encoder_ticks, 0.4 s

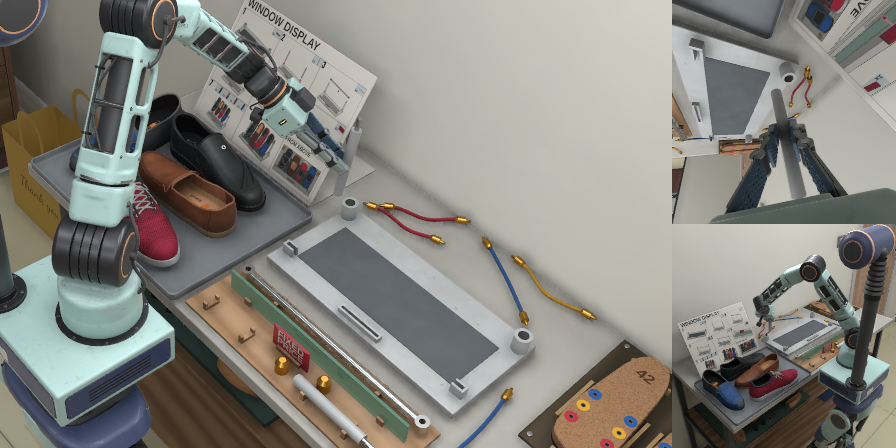R joints -36 31 -17 105 -55 47 116, 595 25 189, 44 -59 -68, 80 60 0, 19. Torso joints 431. Base. Camera -500 -941 1380, 55 48 -68, 72 -69 10
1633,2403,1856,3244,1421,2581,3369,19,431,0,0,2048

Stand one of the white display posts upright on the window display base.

1596,2496,1813,3215,1320,2548,3474,0,431,0,0,2048
